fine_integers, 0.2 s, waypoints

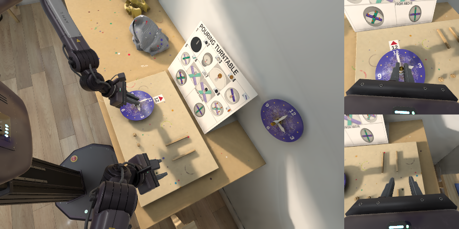R 430 -220 124, 61 1 -79, 2 -100 0, 39. L 448 100 82, 63 -20 -75, -30 -95 0, 11. Base. Camera 390 -301 767, 24 36 -90, 91 -42 7
43027,-22017,12376,-29696,-288,-10204,3943,44831,10022,8221,28031,-4347,10632,1090,0,0,0

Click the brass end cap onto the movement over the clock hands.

43092,-22028,12400,-29689,-284,-10210,3943,44791,10076,8255,28108,-4392,10453,5,-4,-12,1
